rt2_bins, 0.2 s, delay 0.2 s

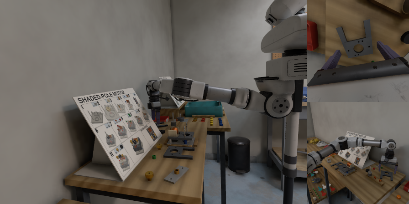R 818 -237 40, 0 0 -100, -53 85 0, 110. Base. Camera 470 806 304, 32 -94 -13, -95 -31 -7

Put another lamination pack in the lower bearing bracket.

0 128 128 116 128 128 128 1 128 128 128
